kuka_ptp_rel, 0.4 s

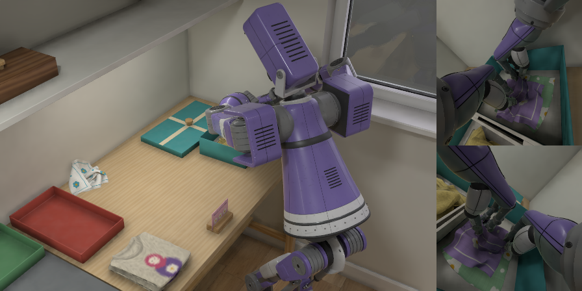R joints 112 46 -118 72 103 -20 -7, 631 -250 41, 4 3 -100, 88 47 5, 0, tips 14 41 124, 23 51 126, 5 52 125, -12 47 122. L joints 95 -7 -90 52 46 -45 55, 599 -190 41, -2 -17 -99, -93 36 -4, 0, tips 18 -37 124, 21 -53 127, 6 -50 125, -13 -47 122. Torso joints 424. Base. Camera -1077 965 1281, 72 -42 -55, -51 -86 0

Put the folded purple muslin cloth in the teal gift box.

R: PTP_REL {A1 0.58, A2 1.17, A3 -0.80, A4 1.74, A5 -1.34, A6 0.52, A7 1.31}
R: GRIP(44.2)
R: SET_thumb({thumb_x -3.9, thumb_y -55.3, thumb_z 15.3})
R: SET_index({index_x 2.3, index_y 41.2, index_z 9.3})
R: SET_middle({middle_x -0.4, middle_y 30.5, middle_z 4.0})
R: SET_ring({ring_x -0.6, ring_y 31.3, ring_z 0.8})
L: PTP_REL {A1 -0.18, A2 0.94, A3 -0.15, A4 2.72, A5 -1.47, A6 -1.10, A7 1.99}
L: GRIP(36.0)
L: SET_thumb({thumb_x -4.5, thumb_y 48.0, thumb_z 14.5})
L: SET_index({index_x 1.6, index_y -42.3, index_z 9.2})
L: SET_middle({middle_x -0.7, middle_y -32.5, middle_z 4.8})
L: SET_ring({ring_x 0.3, ring_y -20.1, ring_z 0.1})
